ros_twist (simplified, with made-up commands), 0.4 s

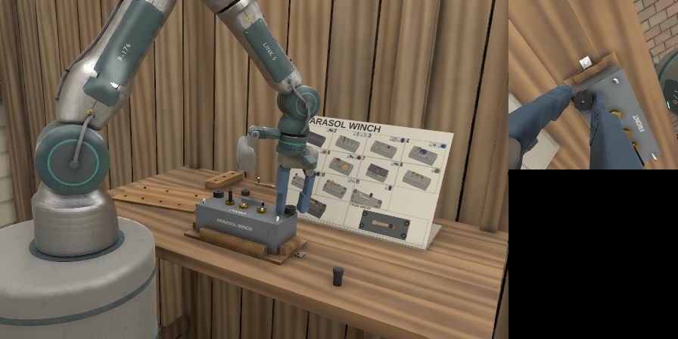R 448 -167 97, -6 5 -100, -83 55 8, 36. Base. Camera -322 -802 465, 70 66 -27, 70 -72 4

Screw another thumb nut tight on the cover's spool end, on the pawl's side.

twist: {linear: {x: -0.002, y: -0.032, z: 0.001}, angular: {x: -0.02, y: -0.01, z: 2.16}}
gripper: {position: 0.036}
cmd_vel: {linear: {x: 0.000, y: 0.000}, angular: {z: 0.000}}
